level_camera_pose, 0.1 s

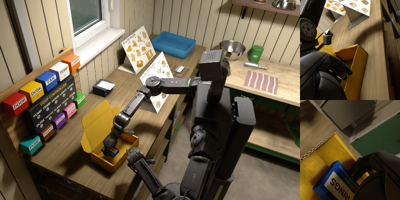R -156 1130 893, -14 99 9, -53 0 -85, 50, tips 13 6 105, 20 69 105, 5 68 105, -8 36 47, -18 35 43. L -9 1050 771, -2 99 10, 15 10 -98, 54, tips 13 -9 105, 17 -76 106, 3 -76 106, -10 -77 102, -26 -94 82. Base. Camera 1210, 4 64 77, 100 -6 0
R461783473486599509447500415050t500500500i500500500m500500500r500500500l500500500 L498762443498599510515510402054t500500500i500500500m500500500r500500500l500500500 B500500500

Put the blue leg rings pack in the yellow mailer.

R461794474485598509447500415035t501515499i499493499m500493499
